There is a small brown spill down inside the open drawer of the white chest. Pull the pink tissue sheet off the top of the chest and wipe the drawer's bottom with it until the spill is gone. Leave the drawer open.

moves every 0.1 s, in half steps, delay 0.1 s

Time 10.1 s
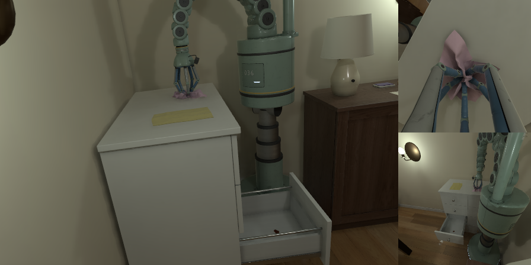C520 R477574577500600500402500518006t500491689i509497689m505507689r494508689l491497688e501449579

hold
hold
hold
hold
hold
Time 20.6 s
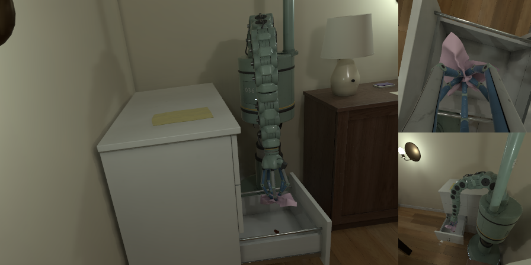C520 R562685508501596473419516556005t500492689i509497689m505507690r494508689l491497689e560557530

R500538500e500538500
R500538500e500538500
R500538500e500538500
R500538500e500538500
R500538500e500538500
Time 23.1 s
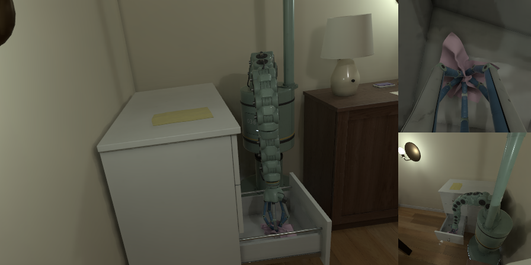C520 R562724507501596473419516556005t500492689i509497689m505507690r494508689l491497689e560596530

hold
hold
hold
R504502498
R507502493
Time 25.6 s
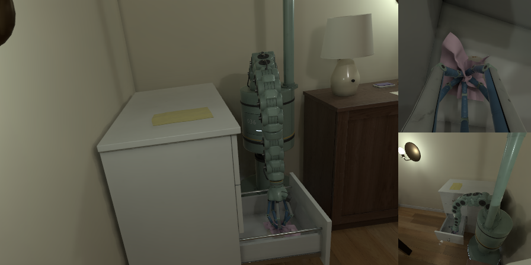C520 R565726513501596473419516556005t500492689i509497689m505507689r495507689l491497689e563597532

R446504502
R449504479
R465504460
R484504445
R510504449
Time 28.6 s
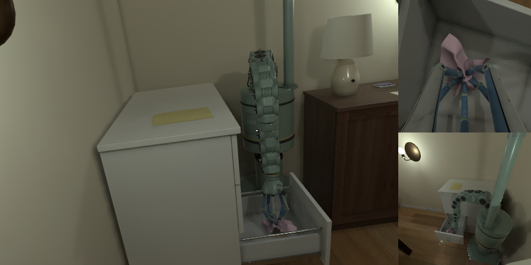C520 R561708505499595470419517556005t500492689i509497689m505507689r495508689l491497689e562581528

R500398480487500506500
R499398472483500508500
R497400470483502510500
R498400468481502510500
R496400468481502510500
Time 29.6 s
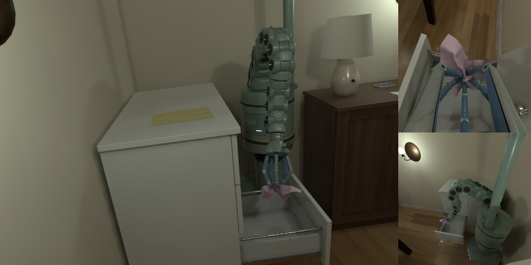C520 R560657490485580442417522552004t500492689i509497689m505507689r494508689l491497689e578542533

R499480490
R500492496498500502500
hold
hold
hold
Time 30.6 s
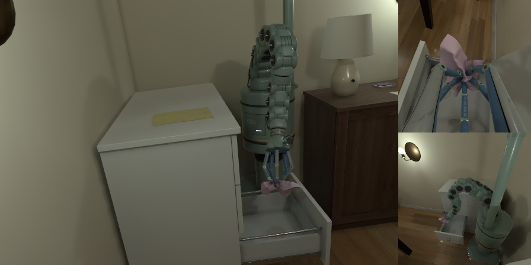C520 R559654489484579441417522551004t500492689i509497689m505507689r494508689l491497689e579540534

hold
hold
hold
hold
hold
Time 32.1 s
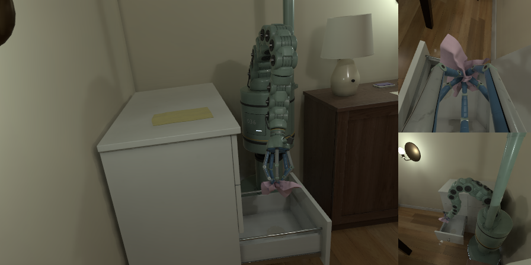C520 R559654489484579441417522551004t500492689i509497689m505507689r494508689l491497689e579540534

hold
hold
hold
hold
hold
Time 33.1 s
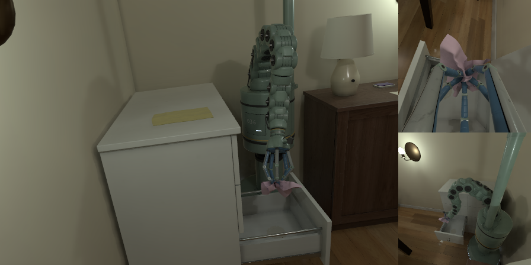C520 R559654489484579441417522551004t500492689i509497689m505507689r494508689l491497689e579540534

hold
hold
hold
hold
hold
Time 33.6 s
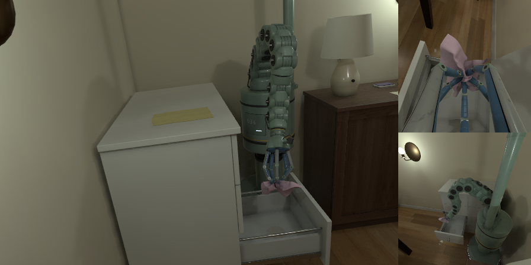C520 R559654489484579441417522551004t500492689i509497689m505507689r494508689l491497689e579540534

hold
hold
hold
hold
hold
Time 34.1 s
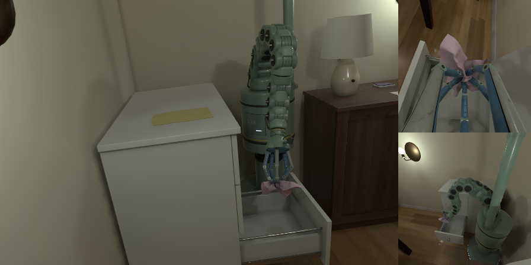C520 R559654489484579441417522551004t500492689i509497689m505507689r494508689l491497689e579540534

hold
hold
hold
hold
hold
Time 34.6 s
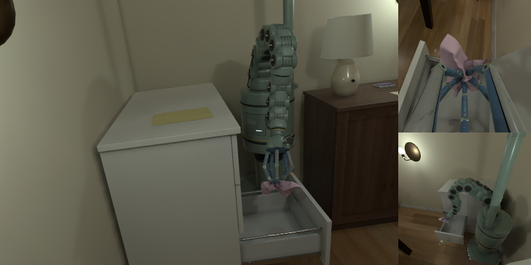C520 R559654489484579441417522551004t500492689i509497689m505507689r494508689l491497689e579540534

hold
hold
hold
hold
hold
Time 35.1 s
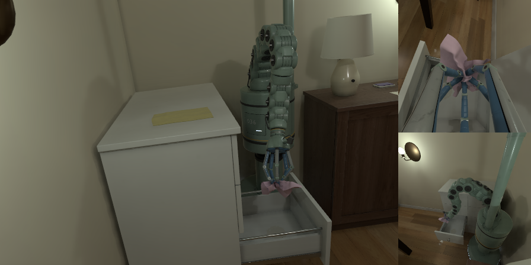C520 R559654489484579441417522551004t500492689i509497689m505507689r494508689l491497689e579540534

hold
hold
hold
hold
hold
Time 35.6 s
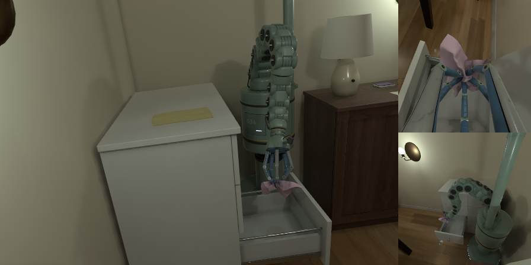C520 R559654489484579441417522551004t500492689i509497689m505507689r494508689l491497689e579540534

hold
hold
hold
hold
hold
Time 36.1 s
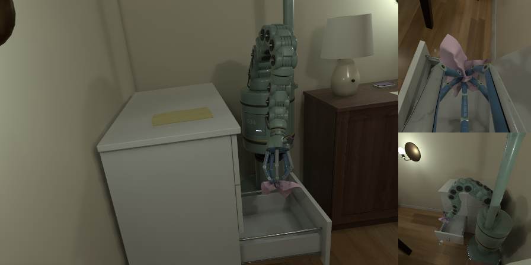C520 R559654489484579441417522551004t500492689i509497689m505507689r494508689l491497689e579540534

hold
hold
hold
hold
hold
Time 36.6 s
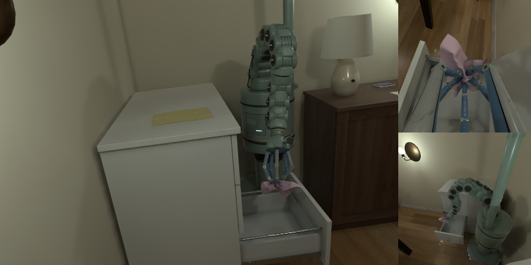C520 R559654489484579441417522551004t500492689i509497689m505507689r494508689l491497689e579540534

hold
hold
hold
hold
hold
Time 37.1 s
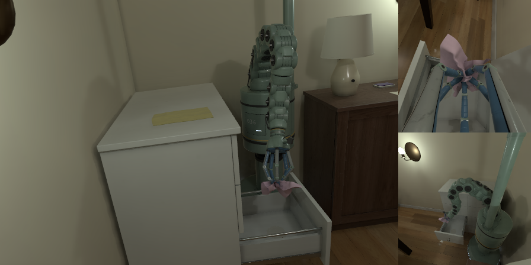C520 R559654489484579441417522551004t500492689i509497689m505507689r494508689l491497689e579540534

hold
hold
hold
hold
hold
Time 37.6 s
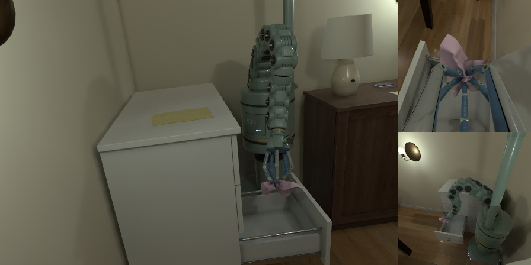C520 R559654489484579441417522551004t500492689i509497689m505507689r494508689l491497689e579540534

hold
hold
hold
hold
hold
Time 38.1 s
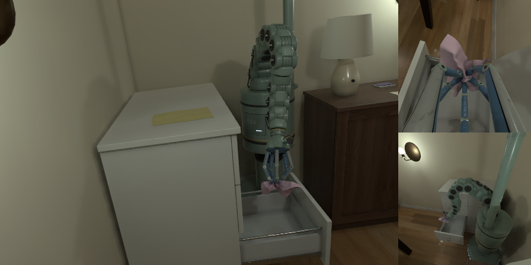C520 R559654489484579441417522551004t500492689i509497689m505507689r494508689l491497689e579540534

hold
hold
hold
hold
hold
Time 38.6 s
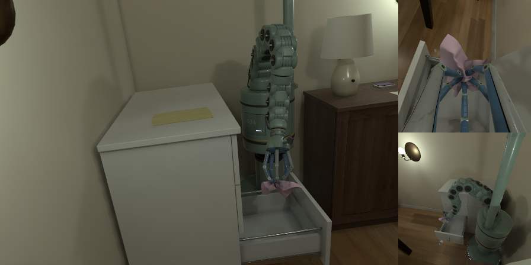C520 R559654489484579441417522551004t500492689i509497689m505507689r494508689l491497689e579540534

hold
hold
hold
hold
hold
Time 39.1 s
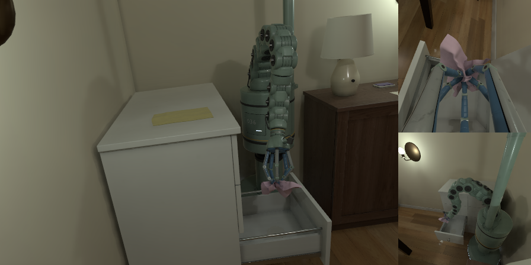C520 R559654489484579441417522551004t500492689i509497689m505507689r494508689l491497689e579540534

hold
hold
hold
hold
hold
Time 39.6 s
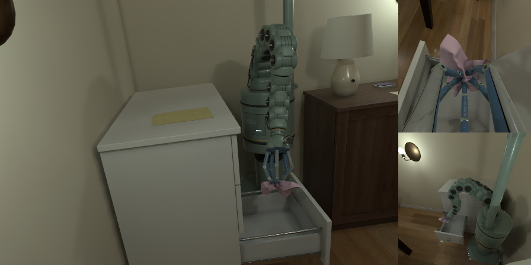C520 R559654489484579441417522551004t500492689i509497689m505507689r494508689l491497689e579540534

hold
hold
hold
hold
hold
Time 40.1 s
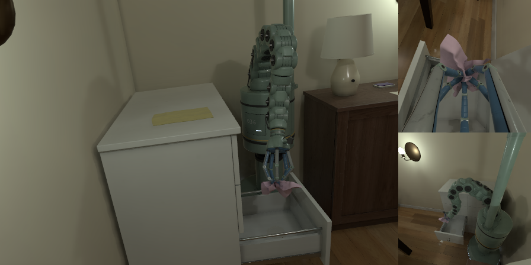C520 R559654489484579441417522551004t500492689i509497689m505507689r494508689l491497689e579540534

hold
hold
hold
hold
hold
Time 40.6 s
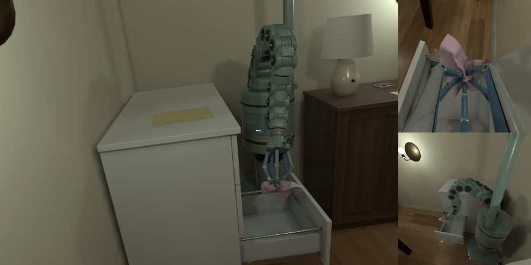C520 R559654489484579441417522551004t500492689i509497689m505507689r494508689l491497689e579540534

hold
hold
hold
hold
hold
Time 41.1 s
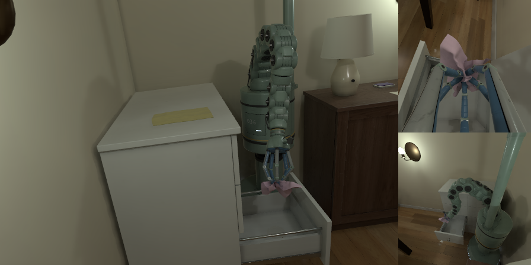C520 R559654489484579441417522551004t500492689i509497689m505507689r494508689l491497689e579540534

hold
hold
hold
hold
hold
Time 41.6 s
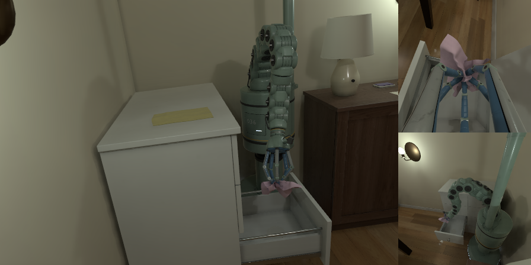C520 R559654489484579441417522551004t500492689i509497689m505507689r494508689l491497689e579540534

hold
hold
hold
hold
hold
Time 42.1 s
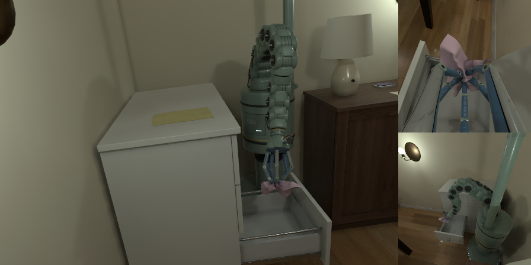C520 R559654489484579441417522551004t500492689i509497689m505507689r494508689l491497689e579540534

hold
hold
hold
hold
hold
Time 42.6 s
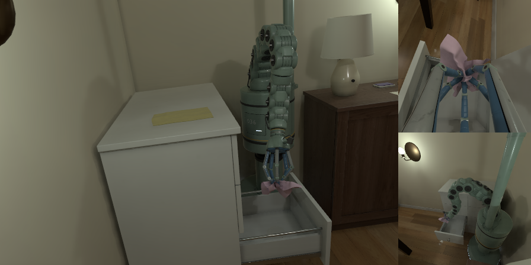C520 R559654489484579441417522551004t500492689i509497689m505507689r494508689l491497689e579540534

hold
hold
hold
hold
hold
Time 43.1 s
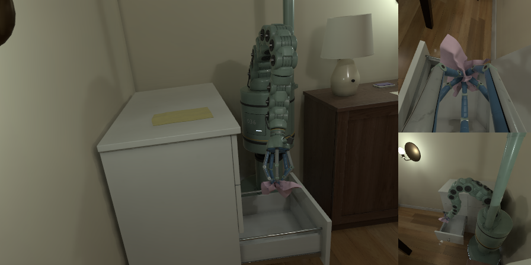C520 R559654489484579441417522551004t500492689i509497689m505507689r494508689l491497689e579540534

hold
hold
hold
hold
hold
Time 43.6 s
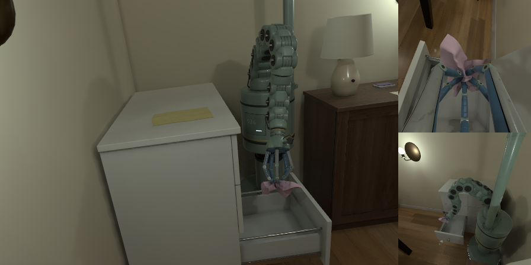C520 R559654489484579441417522551004t500492689i509497689m505507689r494508689l491497689e579540534

hold
hold
hold
R502514504502500500500
R505530510506500497500
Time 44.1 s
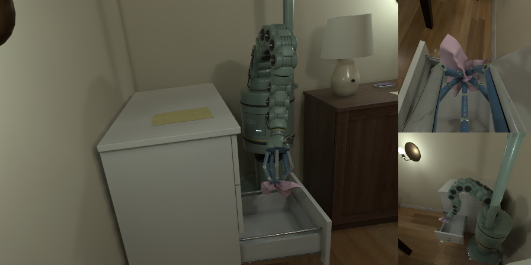C520 R560655489484579441417521552004t500492689i509497689m505507689r494508689l491497689e579541533

R510554517509498493500
R515574525515496490500
R517586528517494490500
R517590530517494488500
R516594532519494488500
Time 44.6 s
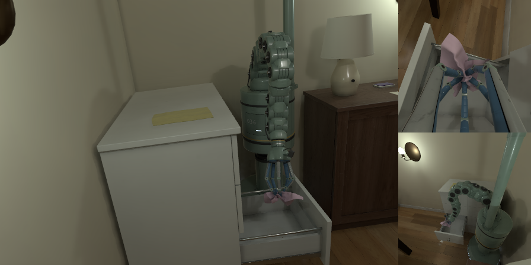C520 R564675496492587451417521552004t500492689i509497689m505507689r494508689l491497689e573555530

R517592528519494488500
R515592530517494490500
R515592523515494490500
R514596521513496492500
R511596513509496493500
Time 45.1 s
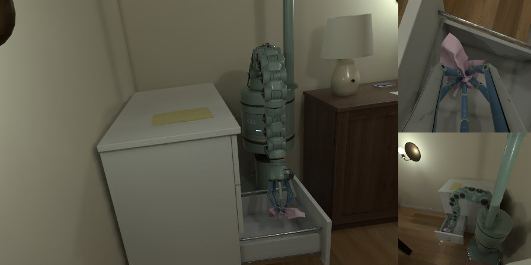C520 R568701503501594465416520551004t500492689i509497689m505507689r495508689l491497689e567575527

R509592507
R506582499
R506568497
R504554500
R502536498498498500500
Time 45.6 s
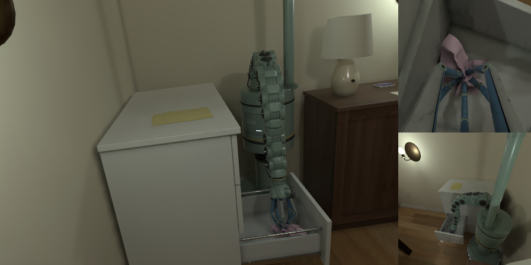C520 R570722503503594467416520550004t500492689i509497689m505507689r495508689l491497689e566595529

R502522500
R502508498
hold
hold
hold
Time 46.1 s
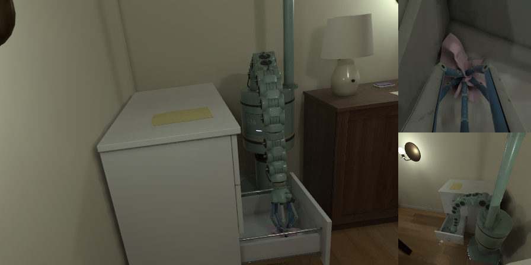C520 R571725504503594467415520549004t500492689i509497689m505507689r495508689l491497689e566598530

hold
hold
R498502498
hold
R499502494
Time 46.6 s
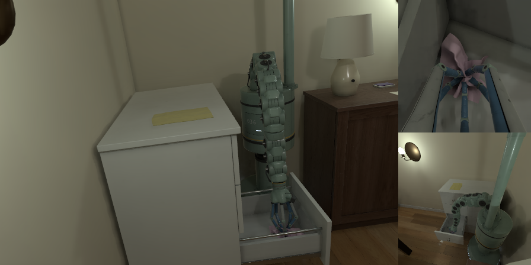C520 R570725503503594467415520549004t500492689i509497689m505507689r495508689l491497689e566598530

R499502488
R494502483
R488502479
R484502480
R478502482
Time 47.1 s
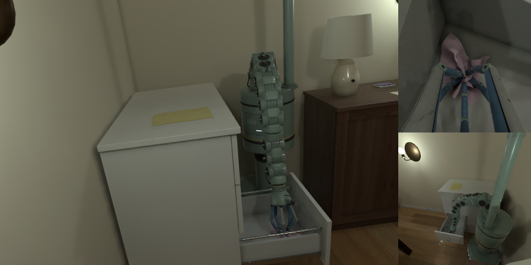C520 R568725499503594467415520549004t500492689i509497689m505507689r495508689l491497689e564599529

R477502489
R477502494
R482504498
R488504499
R502504504
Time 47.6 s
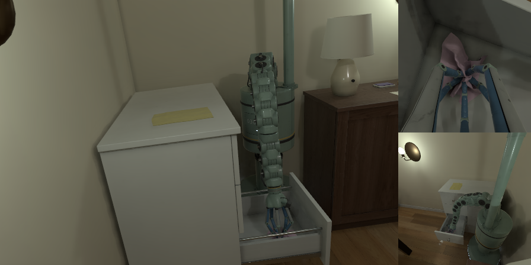C520 R563726497503594467415520549004t500493689i509497689m505507689r495508689l491497689e559599530

R515504506
R523504510
R528504513
R526506519
R521506524
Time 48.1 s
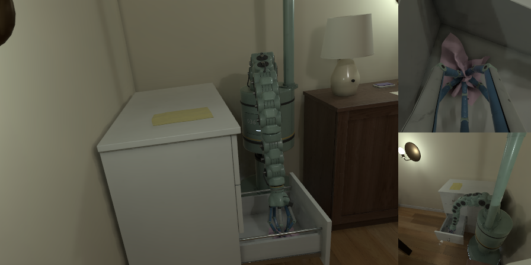C520 R568726499503594466415521549004t500493689i509497689m505507689r495507689l491497689e564599530

R509504523
R496504519
R484506516
R477504513
R483504510
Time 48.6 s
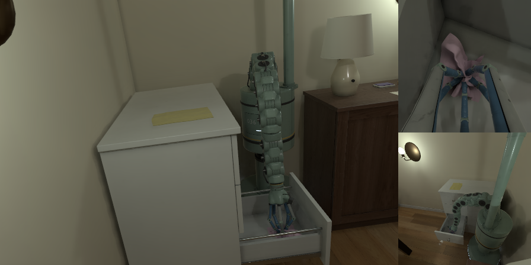C520 R566726503503594466415521549004t500493689i509497689m505507689r495507689l491497689e562599531

hold
hold
hold
hold
hold
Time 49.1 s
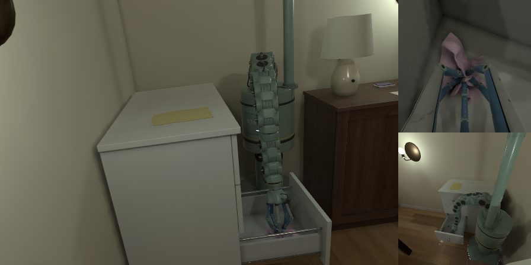C520 R565726504503594467415521549004t500493689i509497689m505507689r495507689l491497689e561599531

R498488504502506500500
R495472507504512498500
R491442507504518498500
R485418508506524497500
R486402504502524500500
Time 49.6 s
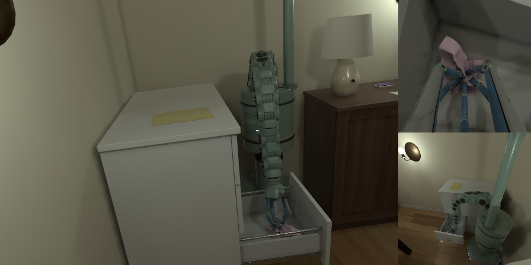C520 R563714506501595468422521560004t500493689i509497689m505507689r495508689l491497689e561587529

R489398493496520502500
R494396481489512507500
R495398474485508512500
R499400470481504514500
R498402466479502514500
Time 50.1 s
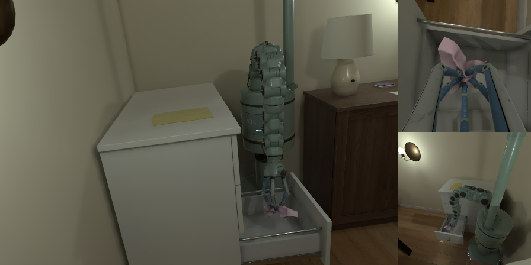C520 R561687501491590458428523565004t500493689i509497689m505507689r495508689l491497689e570563528

R496400464480500516500
R498402468480502516500
R498404466479502514500
R498412468481502514500
R497432476485502512500
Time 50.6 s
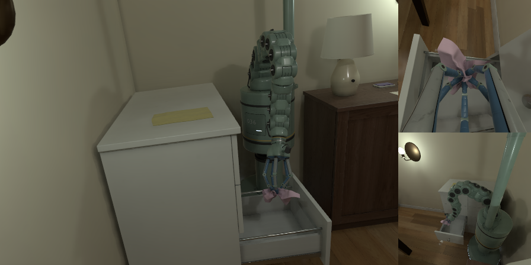C520 R559661492480580443425525562004t500493689i509497689m505506689r494508689l491497689e580546532

R500456482489500507500
R499480492494500505500
hold
hold
R500500500
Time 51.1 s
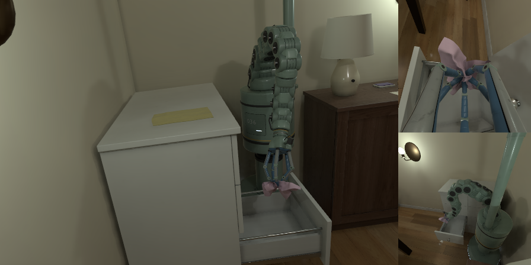C520 R559655489477576439425526560004t500493689i509497689m505506689r494508689l491497689e583543533

hold
hold
hold
hold
hold
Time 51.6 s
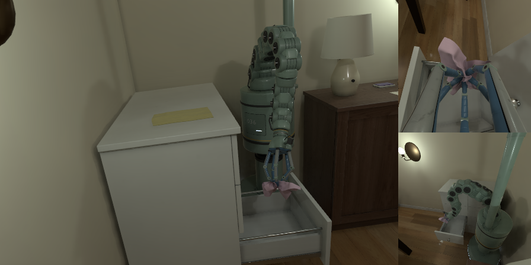C520 R559655489477576439425526561004t500493689i509497689m505506689r494508689l491497689e583543533

hold
hold
R500486498
R497466492498502498500
R494438487496502496500
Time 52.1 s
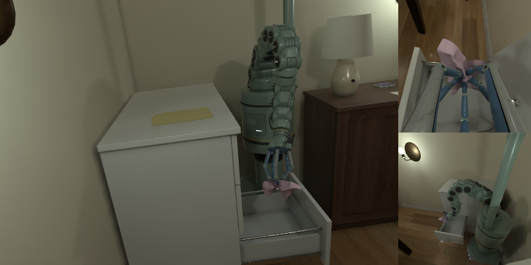C520 R559651488477576439425526561004t500493689i509497689m505506689r494508689l491497689e583540534

R494416479494504497500
R493400475494504497500
R493394471492502497500
R491392473492502497500e506412538
R491392473494504497500e512414539
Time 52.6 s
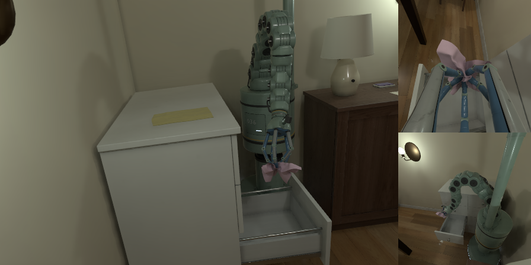C520 R557626482478573435427533560004t500493689i509497689m505506689r494508689l491497689e580517542

R491392471494504497500e505416542
R491394471492504497500e496422541
R493394473492504497500e497426543
R491392475494504497500e497428543
R486396481493504495500e495434545
